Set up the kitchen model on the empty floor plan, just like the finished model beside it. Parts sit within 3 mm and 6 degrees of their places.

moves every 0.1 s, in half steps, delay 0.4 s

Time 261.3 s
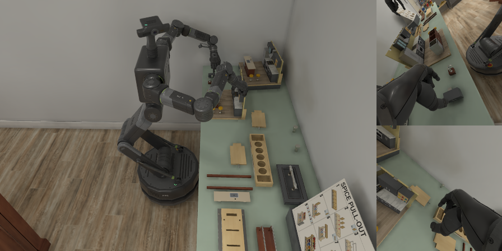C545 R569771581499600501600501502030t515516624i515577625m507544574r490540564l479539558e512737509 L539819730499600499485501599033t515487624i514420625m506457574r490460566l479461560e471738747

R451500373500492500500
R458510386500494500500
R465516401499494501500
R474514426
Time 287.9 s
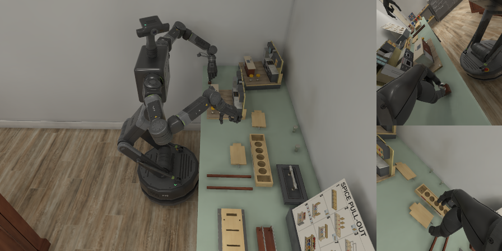C545 R550770526501600500599499515067t515506624i524588625m506588625r490540566l479539560e463739476 L533829711500600495502505600000t515464624i516444626m506456572r490460563l479461557e473741746

hold
L501486499
L500472497
L500458494
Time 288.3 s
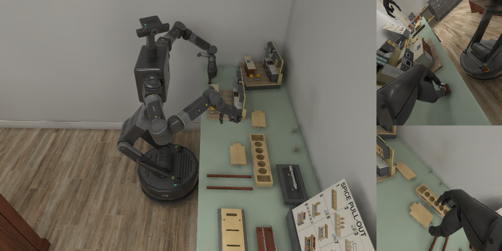C545 R550770526501600500599499515067t515506624i524588625m506588625r490540566l479539560e463739476 L533829711500600495502505600000t515464625i516444625m506456569r491459561l479460555e473741746

L502448484
L508436456
L514424421
L520426393
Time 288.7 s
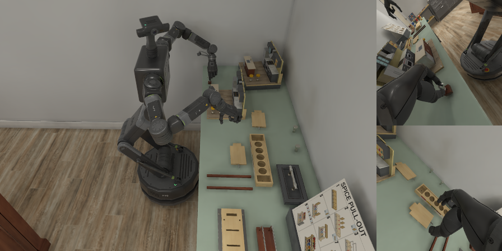C545 R550770526500600500599499515067t515506624i524588625m506588625r490540566l479539560e463739476 L533826710500600495502505600000t515464625i516444625m506456568r491459561l479460555e473740746

L523432376501500499500e541480488
L525440369e559476480
L523446370501502499500t501495498m500500499r499499499l500500499e569472474
R500500500 L520460373
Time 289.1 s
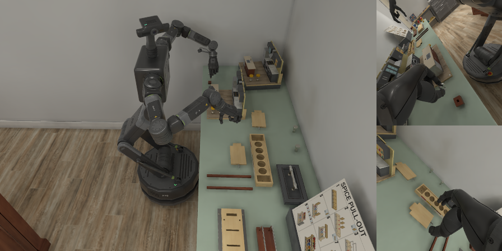C545 R550770526501600500599499515067t515506624i524588625m506588625r490540566l479539560e463739476 L535813700500600495502505600000t515464625i516444625m506456568r491459561l479460555e470738747

L519476380
L515504406500500500500
L513528438
L505540473
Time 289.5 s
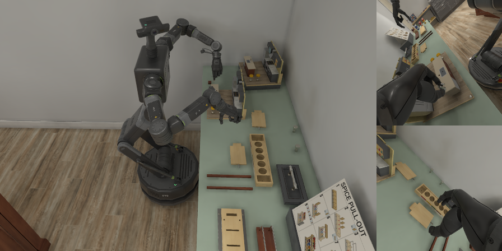C545 R550770526500600500599500515067t515506624i524588625m506588625r490540566l479539560e464739476 L540802675501600497503503600000t515463624i516444625m506456568r490459560l479460554e481734743

L502536493e514504492
Re499494499 L499522501e504502496
hold
hold
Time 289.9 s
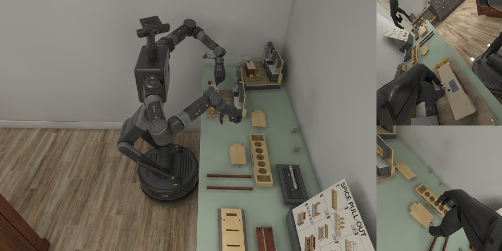C545 R550770526500600500599499515067t515506624i524588625m506588625r490540566l479539560e464739476 L543803658501600497503503600000t515464624i516444625m506456568r490458560l478460554e494732736

L499502501
hold
hold
hold
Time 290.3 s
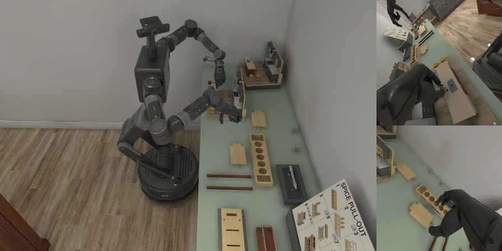C545 R550770526501600500599499515067t515506624i524588625m506588625r490540566l479539560e463738476 L543807657501600497503503600000t515464624i516444625m506456568r490458560l478460554e496733735

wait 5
L499498501
L497498503500498500500
L497500503
hold
L500502500
L501504499
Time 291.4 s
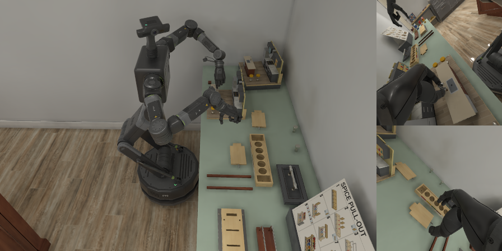C545 R550770526500600500599499515067t515506624i524588625m506588625r490540566l479539560e463738476 L543808657501600497503503600000t515464624i516444625m506456568r490458560l478460554e496733735

hold
hold
hold
hold
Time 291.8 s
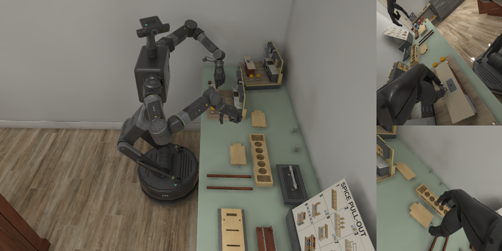C545 R550770526500600500599499515067t515506624i524588625m506588625r490540566l479539560e463738476 L543808657501600497502503600000t515464624i516444625m506456568r490458560l478460554e496734735

hold
hold
L499498501
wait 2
L499500501
L499502501
L499504501
L499506501
L499508501500498500500
L499508501
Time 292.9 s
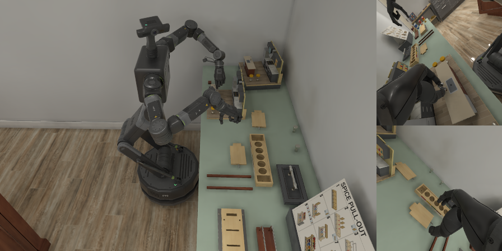C545 R550770526500600500599499515067t515506624i524588625m506588625r490540566l479539560e463738476 L543808657501600497502503600000t515464624i516444625m506456568r490458560l478460554e496734735

L500506503
L498504504i500503499
Lt500498500i500501500
Lt500501500i500499500
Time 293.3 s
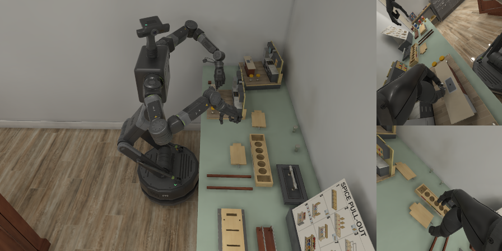C545 R550770526500600500599499515067t515506624i524588625m506588625r490540566l479539560e463738476 L543810657501600497502503600000t515464624i516444625m506456568r490458560l478460554e496734735

Lt500502500
Lt500502500i500499500
Lt500503500i500498500
Lt500505500i499495500m500500501r500500501l500500501
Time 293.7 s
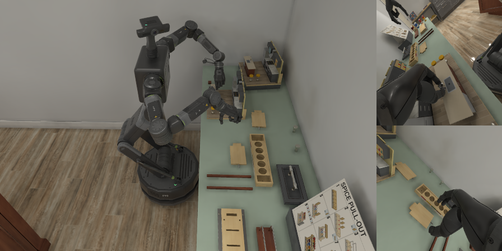C545 R550770526500600500599499515067t515506624i524588625m506588625r490540566l479539560e463738476 L543811658501600497501503600000t515463624i516443625m506456568r490458560l478460554e496735735

Li499495500m500500502r500501503l500501502
Li499496500m500500502r500502503l501502503
Lm500500502r500501503l501501503
Lm500500502
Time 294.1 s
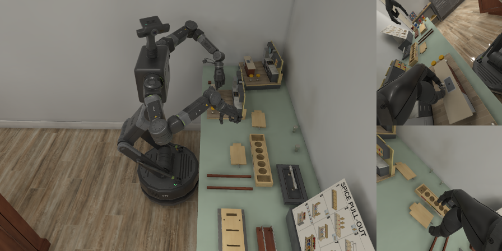C545 R550770526500600500599499515067t515506624i524588625m506588625r490540566l479539560e463738476 L543811658501600497501503600002t515466624i516442625m506456568r490458560l478460554e496735735

Li500499500m500500502r500500502l500500502
Lm500500502r500500502
Lm500500502
Lm500500502
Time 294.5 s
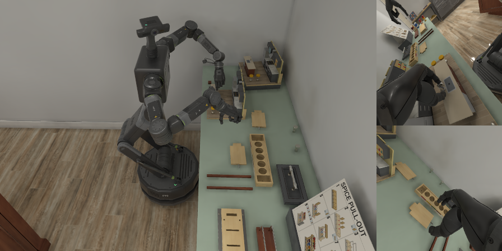C545 R550770526500600500599499515067t515506624i524588625m506588625r490540566l479539560e463738476 L543811658501600497501503600009t515470624i515437625m506456571r490460564l479461558e496735735

hold
L499488501
L499466501
L500440503500498500500t500505500i500495500
L500422508500496500500t500511500i500489500e480470514
Re499494499 L498410524503486500500t500516500i500485500e464466520
Re503504500 L494394547503474500500t500516500i500485500e438464534
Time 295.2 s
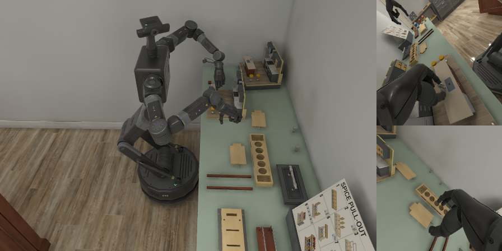C545 R550770526500600500599500515067t515506624i524588625m506588625r490540566l479539560e463738476 L543810658501600497502503600009t515470624i515436625m507456574r490460566l478461559e496735735

L491392561503464503500
L493398562501462501500t500505500
L494422552503468503500
L496444540503478503500
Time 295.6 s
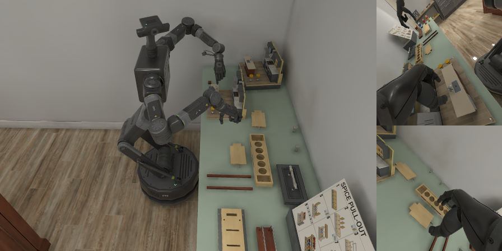C545 R550770526501600500599499515067t515506624i524588625m506588625r490540566l479539560e463738476 L543796660501600498498502600025t515480624i515425625m507456574r490460566l478461559e491729737

L498464524501486501500
L500482511
L500492506501496501500
hold
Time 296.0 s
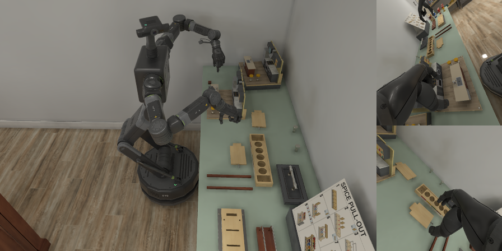C545 R549770526501600500599499515067t515506624i524588625m506588625r490540566l479539560e463739476 L541776672501600500472501596040t515491624i515416625m507456574r490460566l478461559e478727744

hold
hold
hold
hold
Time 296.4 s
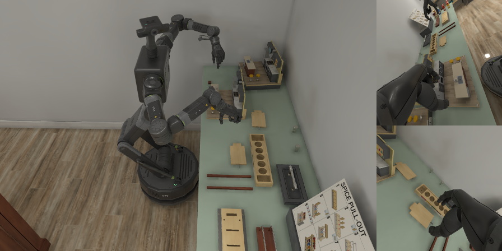C545 R550770526500600500599499515067t515506624i524588625m506588625r490540566l479539560e463739476 L541772675500600500467500594040t515491624i515416625m507456574r490460566l478461559e474727745

hold
hold
hold
hold
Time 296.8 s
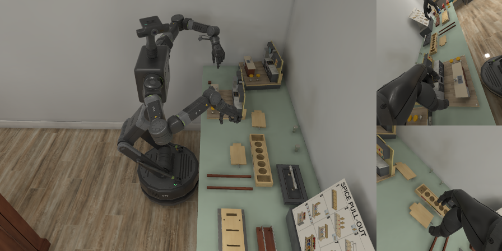C545 R550770526501600500599499515067t515506624i524588625m506588625r490540566l479539560e463739476 L541772675500600500467500594040t515491624i515416625m507456574r490460566l478461559e475727745

hold
hold
hold
hold
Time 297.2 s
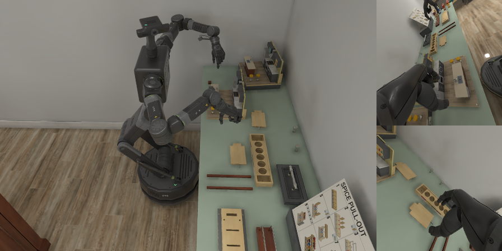C545 R550770526501600500599499515067t515506624i524588625m506588625r490540566l479539560e463739476 L541772675500600500467500594040t515491624i515416625m507456574r490460566l478461559e475727745

done
